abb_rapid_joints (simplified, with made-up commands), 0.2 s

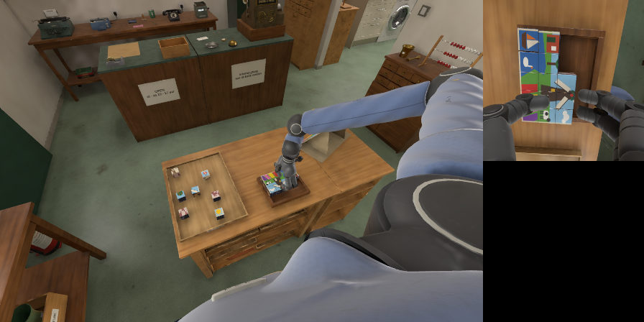R joints 72 71 -108 111 -59 -18 -48, 536 -505 94, 1 -1 -100, -99 10 -1, 44, tips 0 -34 159, 15 33 161, -15 33 160. Torso joints 907. Base. Head -28 50. Camera 121 -47 958, 57 -30 -77, -47 -88 0
MoveAbsJ [72.4,71.0,-108.4,110.8,-58.8,-18.3,-48.3], v10, fine, tool0;
g_MoveTo 44.5;
Set_thumb [0.0,-34.3,159.1];
Set_index [15.2,32.6,160.6];
Set_middle [-15.2,32.7,160.1];
Set_torso [907.3];
Set_base [0.0,0.0,0.0];
Set_head [-27.9,50.1];

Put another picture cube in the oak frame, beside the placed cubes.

MoveAbsJ [72.8,66.5,-108.2,110.7,-60.5,-18.5,-44.0], v300, fine, tool0;
g_MoveTo 44.7;
Set_thumb [0.0,-34.9,158.9];
Set_index [15.2,32.7,160.5];
Set_middle [-15.2,32.8,160.0];
Set_torso [909.7];
